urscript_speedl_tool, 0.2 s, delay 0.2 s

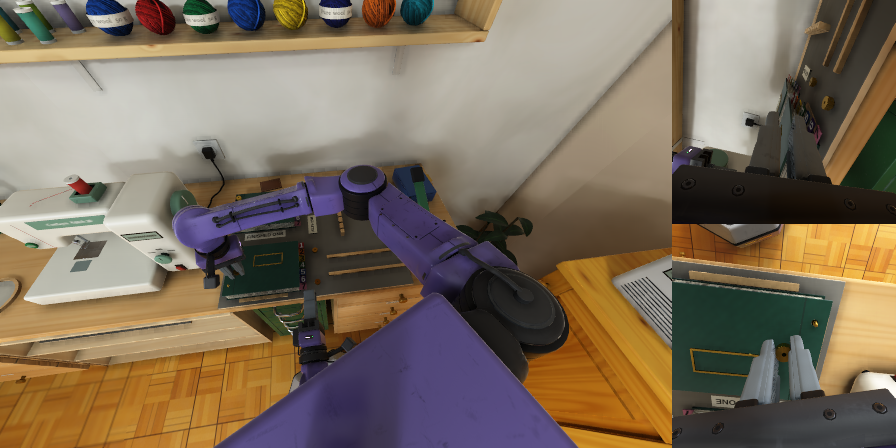R -273 569 257, 0 100 -1, -91 0 -42, 15. L -69 598 198, -13 0 99, 10 99 1, 13. Base. Head -31 54. Camera 1425, 0 81 59, 100 0 0

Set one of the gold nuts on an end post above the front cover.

speedl(in_tool([-0.001, 0.053, 0.037, 0.02, 0.02, -0.44]), a=5) # right
rq_move(230) # right
speedl(in_tool([0.000, 0.000, 0.000, 0.00, 0.00, 0.00]), a=5) # left
rq_move(219) # left
set_base([0.000, 0.000, 0.00])
set_head([0.00, 0.00])
